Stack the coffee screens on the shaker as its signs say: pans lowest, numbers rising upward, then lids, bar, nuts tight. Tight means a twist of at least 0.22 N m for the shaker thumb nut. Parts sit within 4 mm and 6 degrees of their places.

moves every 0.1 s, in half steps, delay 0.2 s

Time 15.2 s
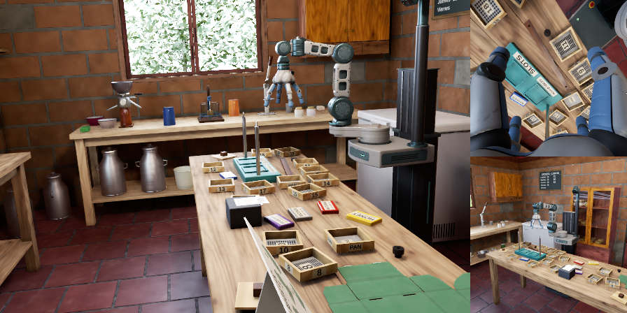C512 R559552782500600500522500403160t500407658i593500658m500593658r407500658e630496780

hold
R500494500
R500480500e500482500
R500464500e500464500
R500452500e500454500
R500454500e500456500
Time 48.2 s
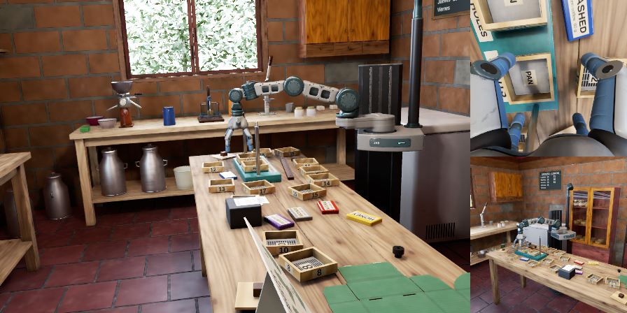C512 R500606788500600500427500568145t500418657i582500658m500582658r418500658e571532778

B523500513
B530500516
B536501519
B542501523
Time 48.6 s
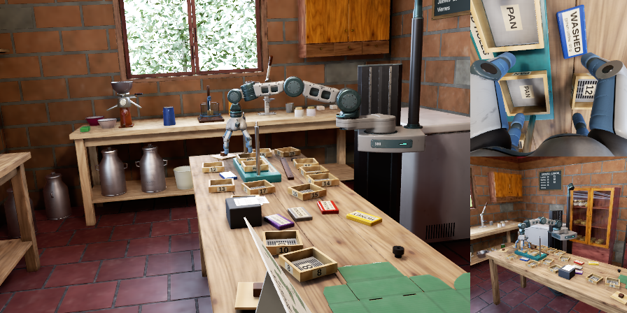C512 R497606775500600500425500566145t500418657i582500658m500582658r418500658e569532769

R499500496 B547501526
B553501528
R501500498 B558502532
B562502535
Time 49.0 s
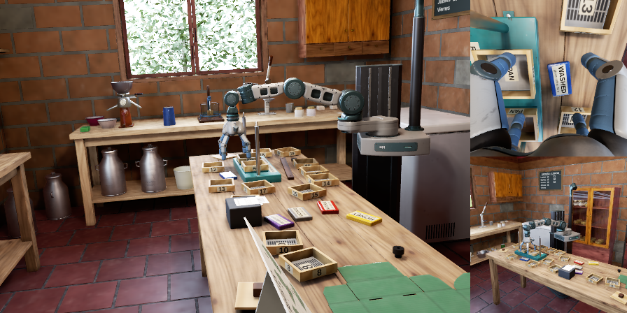C512 R494606743500600500420500560145t500418657i582500658m500582658r418500658e566532744

B565502536
B567502537
B569503539
B571503540
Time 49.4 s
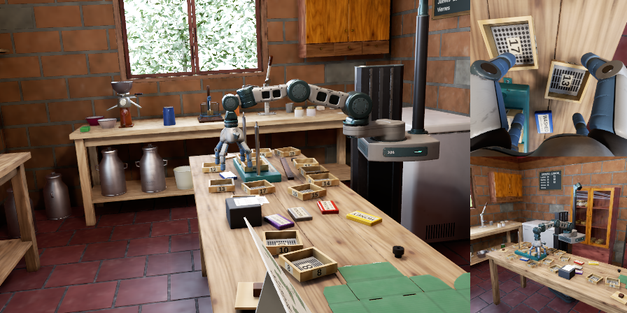C512 R493606696500600500414500551145t500418657i582500658m500582658r418500658e564532706

B572503539
B571503538
B570503538
B569502537
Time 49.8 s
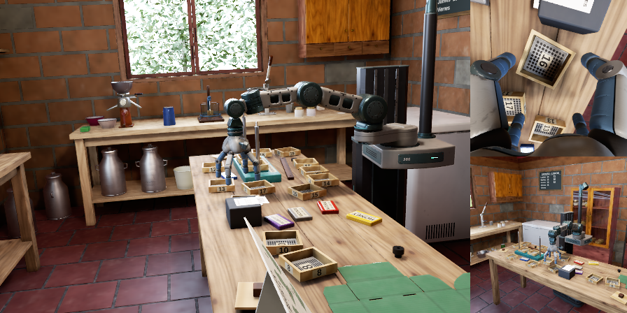C512 R498606643500600500408500540145t500418657i582500658m500582658r418500658e567532662

B567502536
B564502536
B560502535
B556502531
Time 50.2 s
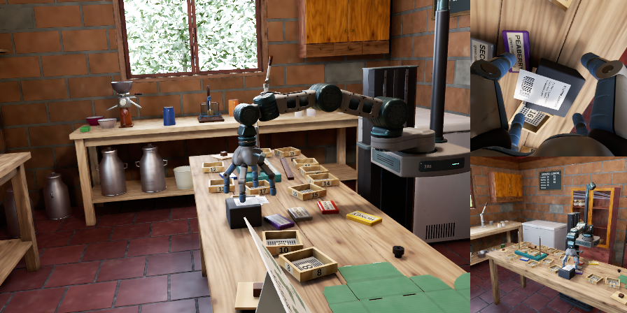C512 R508606594500600500404500529145t500418657i582500658m500582658r418500658e575532621

B551502528
B546502525
B540501521
B534501517
